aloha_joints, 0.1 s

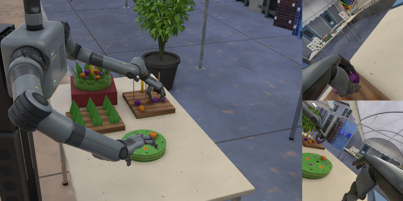R joints 50 85 -89 109 -125 -18 -156, 470 -165 173, 29 41 -87, 66 57 49, 96, tips 17 -13 122, 29 106 123, 6 107 125, -18 107 121. L joints -8 54 -12 101 39 -43 21, 513 442 94, 1 0 -100, -100 -1 -1, 28, tips 17 -25 124, 25 -69 125, 6 -69 124, -13 -42 57. Torso joints 767. Base. Camera 547 -1357 1038, -3 88 -47, 100 5 3
[-0.139, 0.950, -0.210, 1.756, 0.673, -0.756, 0.360, 0.29, 0.017, -0.025, 0.124, 0.025, -0.069, 0.125, 0.006, -0.069, 0.124, -0.013, -0.042, 0.057, 0.870, 1.487, -1.551, 1.906, -2.181, -0.310, -2.720, 1.00, 0.017, -0.013, 0.122, 0.029, 0.106, 0.123, 0.006, 0.107, 0.125, -0.018, 0.107, 0.121, 0.767, 0.000, 0.000, 0.000]

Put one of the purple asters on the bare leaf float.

[-0.078, 0.884, -0.258, 1.806, 0.554, -0.849, 0.452, 0.13, 0.018, -0.036, 0.121, 0.026, -0.063, 0.123, 0.006, -0.063, 0.122, -0.013, -0.042, 0.057, 0.871, 1.487, -1.552, 1.905, -2.182, -0.311, -2.717, 1.00, 0.017, -0.013, 0.122, 0.029, 0.106, 0.124, 0.006, 0.107, 0.125, -0.018, 0.107, 0.121, 0.767, 0.000, 0.000, 0.000]
